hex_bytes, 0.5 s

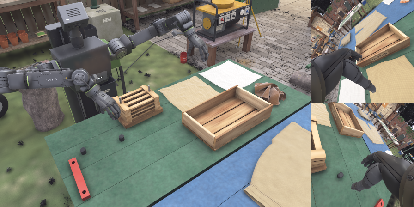R -239 683 850, 0 100 1, 93 1 -37, 62, tips 12 2 105, 17 77 106, 3 76 105, -10 77 102, -23 75 92. L 173 607 1185, -1 100 -1, -75 0 66, 81, tips 13 10 103, 18 -89 104, 3 -90 105, -11 -90 102, -24 -88 86. Base. Camera 858, -4 60 80, 100 6 0

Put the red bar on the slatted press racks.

3F571F94180881042C3B1800800800800800800800800800800800800800800800800800800800800800000800800800800800800800800800800800800800800800800800800
